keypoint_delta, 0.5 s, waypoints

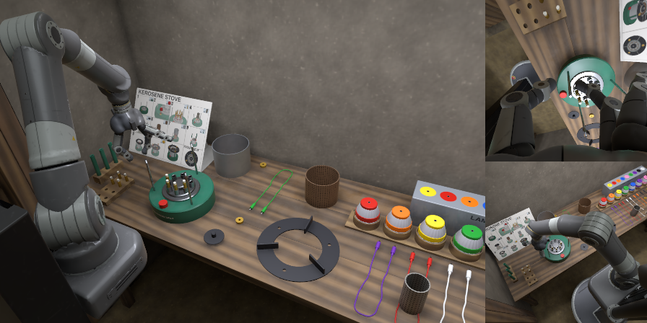R -445 736 1123, 2 100 1, 78 -2 62, 35, tips 0 -31 176, 30 122 159, 0 28 178, -30 125 157. Base. Camera 1764, -5 58 81, 100 8 0

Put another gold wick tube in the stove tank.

R373609565484499513511500482t500500500i500503497m500500500r500500500 B500500500
